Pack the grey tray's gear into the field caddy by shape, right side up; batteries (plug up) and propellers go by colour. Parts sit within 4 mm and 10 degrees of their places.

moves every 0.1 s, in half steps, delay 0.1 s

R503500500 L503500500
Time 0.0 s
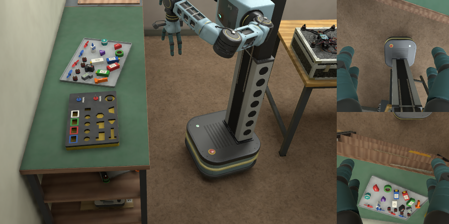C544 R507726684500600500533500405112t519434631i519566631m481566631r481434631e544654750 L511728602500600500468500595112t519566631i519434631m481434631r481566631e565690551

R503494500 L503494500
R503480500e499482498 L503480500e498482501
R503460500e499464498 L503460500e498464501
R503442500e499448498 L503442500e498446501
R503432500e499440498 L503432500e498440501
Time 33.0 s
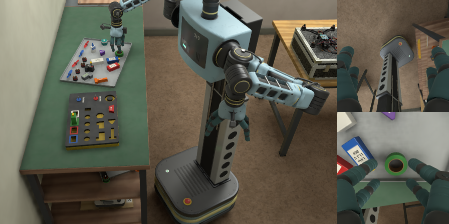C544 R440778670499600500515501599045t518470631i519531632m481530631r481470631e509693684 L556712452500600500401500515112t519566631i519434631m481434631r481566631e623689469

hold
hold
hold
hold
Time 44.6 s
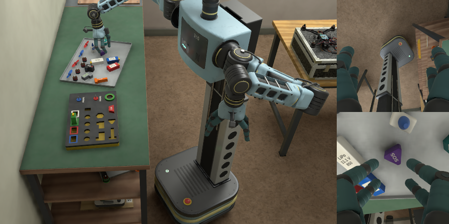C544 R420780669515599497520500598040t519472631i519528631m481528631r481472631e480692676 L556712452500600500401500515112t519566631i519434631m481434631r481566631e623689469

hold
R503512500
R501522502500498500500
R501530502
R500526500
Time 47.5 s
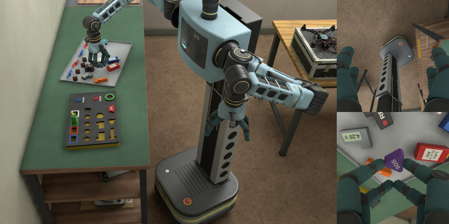C544 R422774622511599490570500572024t519481631i519521631m481508627r481494627e473691671 L556712452500600500401500515112t519566631i519434631m481434631r481566631e623689469

R527498322498566501500e425490431
R531498325498564501500
R536498324498564501500
R538500324497564500500
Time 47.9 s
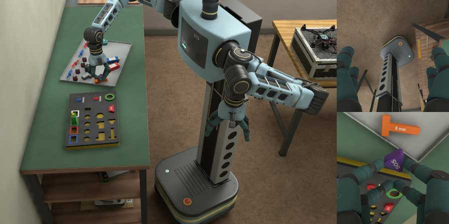C544 R426773592506599487591500541024t519481631i519521631m481508627r481494627e462690661 L556712452500600500401500515112t519566631i519434631m481434631r481566631e623689469

R543500324497566500500
R544500325497566500500
R547500326497564500500e441498360
R547500326497564500500e452500351
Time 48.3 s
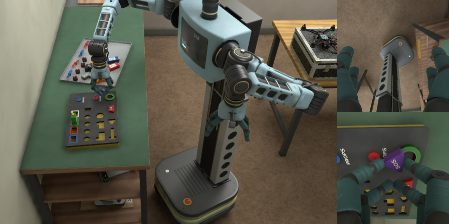C544 R432773566501599485600500508024t519481631i519521631m481508627r481494627e451690645 L556712452500600500401500515112t519566631i519434631m481434631r481566631e623689469

R549500329498562501500
R546500343498560501500
R542504361498552501500
R533512397497540500500
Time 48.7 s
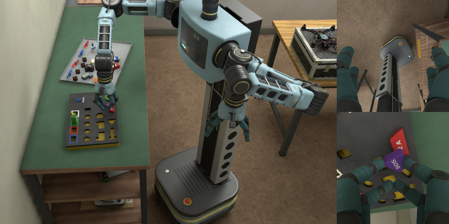C544 R439774541496599486597500477024t519481631i519521631m481508627r481494627e445690623 L556713451500600500401500515112t519566631i519434631m481434631r481566631e623689469

R522520431497526500500
R512522465498516501500
R506518484498508501500
hold
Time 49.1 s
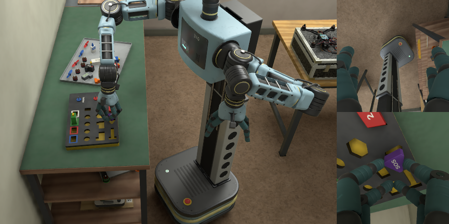C544 R443776530494599486593500463024t519481631i519521631m481508627r481494627e445693609 L556713451500600500401500515112t519566631i519434631m481434631r481566631e623689469

hold
hold
hold
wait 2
R499500506
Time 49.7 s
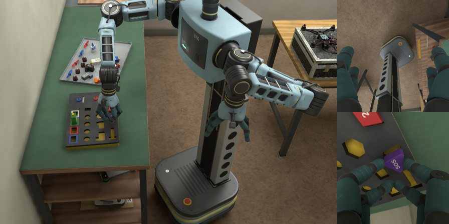C544 R443777529494599486593500462024t519481631i519521631m481508627r481494627e445694608 L556713452500600500401500515112t519566631i519434631m481434631r481566631e623689469

hold
hold
hold
R501498504
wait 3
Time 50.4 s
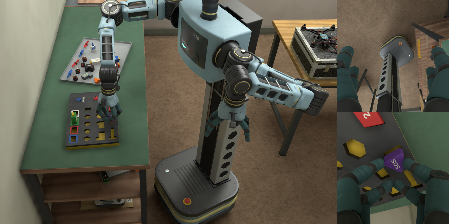C544 R443777530494599486593500462024t519481631i519521631m481508627r481494627e445694609 L556713452500600500401500515112t519566631i519434631m481434631r481566631e623689469

R500500503
R500502503500498497500
R498506504
R500510503
R500512503499500498500
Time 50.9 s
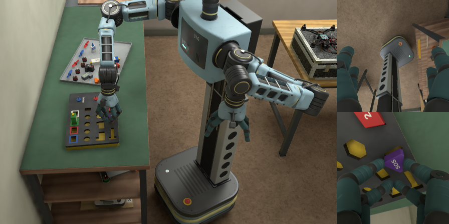C544 R443778530495599486593499463024t519481631i519521631m481508627r481494627e445694609 L556713452500600500401500515112t519566631i519434631m481434631r481566631e623689469

R501512502
R502512503
R502514503
R501512504
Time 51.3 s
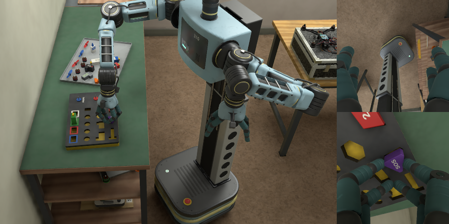C544 R443780530496599485593499463024t519481631i519521631m481508627r481494627e445695608 L556713452500600500401500515112t519566631i519434631m481434631r481566631e623689469

hold
hold
hold
hold
R501500502t500505499i500492498r500501500
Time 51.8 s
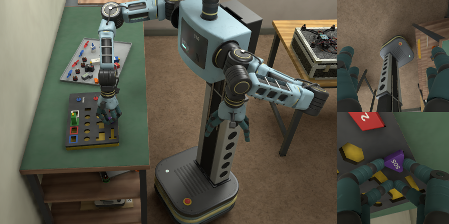C544 R442781530496599485593499463024t519481631i519521631m481508627r481494627e445696608 L556713452500600500401500515112t519566631i519434631m481434631r481566631e623689469

R501502502t500501500i500501500m500501500r500501500
Rt500498500i500502500m500502500r500498500
R500498503t500496499i500504499m500504500r500495500
R499480506t500490500i500509500m500513502r500484502
R498462514t500491500i500508500m500515503r500483503
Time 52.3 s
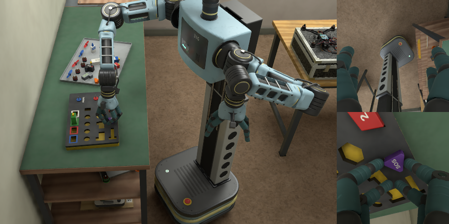C544 R442782530496599486593499463031t519478631i519525631m481511627r481491627e445696608 L556713452500600500401500515112t519566631i519434631m481434631r481566631e623689469

R488448545500498500500t500495500i500503500m500514503r500485503
R478446581t500499500i500499500m500509502r500491502
R466458622500496500500r500494501e504468617
R461474650m500503501e514472639
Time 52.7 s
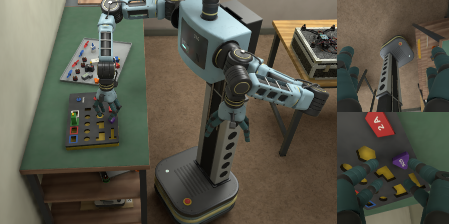C544 R440775536495599485593499463042t519471631i519529631m481526630r481474631e445693614 L556713451500600500401500515112t519566631i519434631m481434631r481566631e623689469

R457488669500496500500
R460498677
R461498678502496499500m500501500
R465500681502496499500
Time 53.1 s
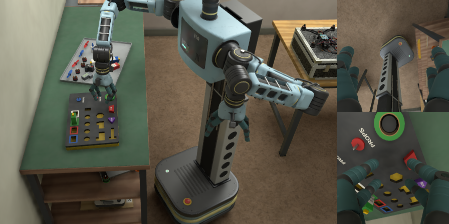C544 R433772561495599485594499465041t519471631i519529631m481528631r481472631e447689636 L556713452500600500401500515112t519566631i519434631m481434631r481566631e623689469

R466500682502494499500
R469500683
R471502682501496502500
R472502683501496502500
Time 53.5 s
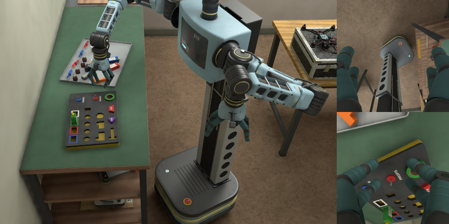C544 R428772587496599485594499467041t519471631i519529631m481528631r481472631e459690658 L556712452500600500401500515112t519566631i519434631m481434631r481566631e623689469

R475502684501496502500
R477500684503496500500
R479500683503496500500
R482500683503496500500
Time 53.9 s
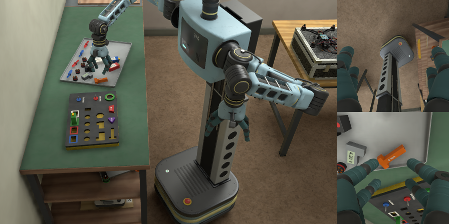C544 R423772614496599484595499469041t519471631i519529631m481528631r481472631e474691672 L556712452500600500401500515112t519566631i519434631m481434631r481566631e623689469

R482500683e578510535
R485500684501496502500
R485500684501496502500
R488500682500494500500
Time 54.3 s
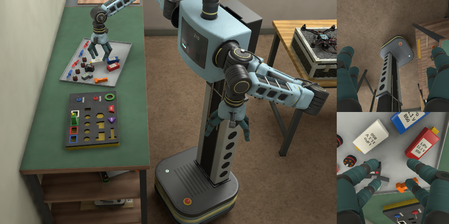C544 R419772641496599484596500471041t519471631i519529631m481528631r481472631e486692679 L556712452500600500401500515112t519566631i519434631m481434631r481566631e623689469

R488500682
R488500682503496500500e511506502
R490502678503496500500e493506497
R490506668e477506492
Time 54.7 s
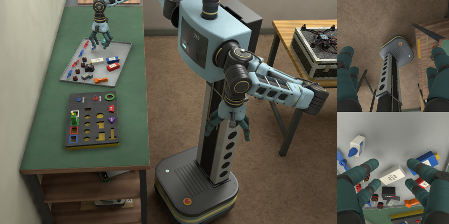C544 R417772668497599484596499473041t519471631i519529631m481528631r481472631e491692681 L556712452500600500401500515112t519566631i519434631m481434631r481566631e623689469

R494518641501496502500
R494530609
R495534569
R495530538
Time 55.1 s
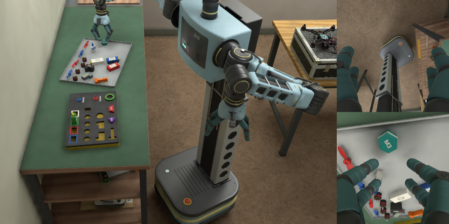C544 R416776689497598483597499475041t519471631i519529631m481528631r481472631e487693679 L556712452500600500401500515112t519566631i519434631m481434631r481566631e623689469

R497520517
hold
R501504502503500500500
hold
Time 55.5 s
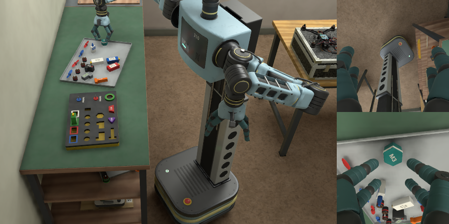C544 R415779692496599484597500475041t519471631i519529631m481528631r481472631e483693677 L556712452500600500401500515112t519566631i519434631m481434631r481566631e623689469

hold
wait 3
R503498498
R502498496
hold
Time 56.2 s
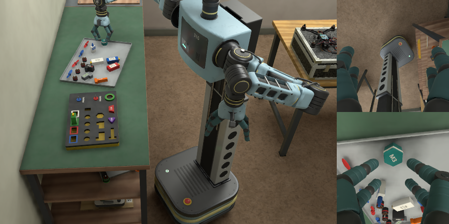C544 R415779692496599485597500476041t519471631i519529631m481528631r481472631e483693677 L556712452500600500401500515112t519566631i519434631m481434631r481566631e623689469

hold
hold
R502512499
R502524499500502500500
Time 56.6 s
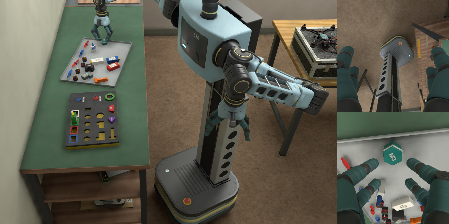C544 R415779692496599485597500476041t519471631i519529631m481528631r481472631e483693677 L556712452500600500401500515112t519566631i519434631m481434631r481566631e623689469

R502530499
R500528500
R501520502
hold
